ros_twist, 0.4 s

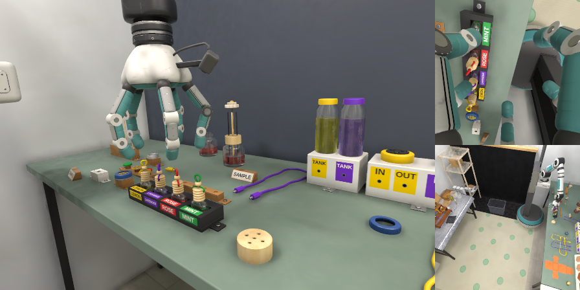R 285 -411 170, 0 0 -100, -73 68 0, 99, tips 0 -58 147, 55 -18 147, 34 47 146, -34 47 147, -55 -18 146. Base. Camera 50 -743 249, 72 66 -21, 66 -75 -5

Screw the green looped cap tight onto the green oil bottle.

finished: true
